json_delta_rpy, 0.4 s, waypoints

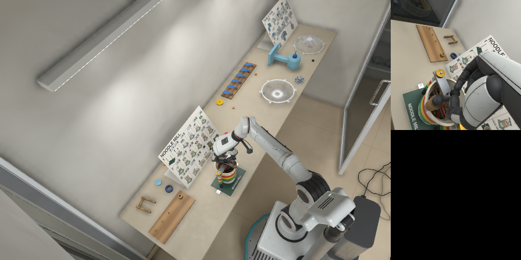R 491 -87 207, -1 3 -100, 81 59 0, 3, tips 24 47 154, 26 80 155, 9 62 99, -14 59 88, -31 57 80. Base. Camera 74 533 1527, 41 -44 -80, -85 -50 -16

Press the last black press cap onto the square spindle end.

{"arm": {"position": {"x": -1.1, "y": -0.4, "z": 13.8}, "rotation": {"roll": -0.2, "pitch": 0.3, "yaw": 0.1}, "grip": 0.00, "thumb": {"thumb_x": 0.9, "thumb_y": 9.0, "thumb_z": -2.1}, "index": {"index_x": 1.0, "index_y": -8.0, "index_z": -2.0}, "middle": {"middle_x": 0.0, "middle_y": 0.2, "middle_z": -2.2}, "ring": {"ring_x": 0.1, "ring_y": 0.0, "ring_z": -2.8}, "little": {"little_x": 1.0, "little_y": 0.0, "little_z": -1.2}}, "base": {"forward": 0.0, "left": 0.1, "turn_left": 0.0}}
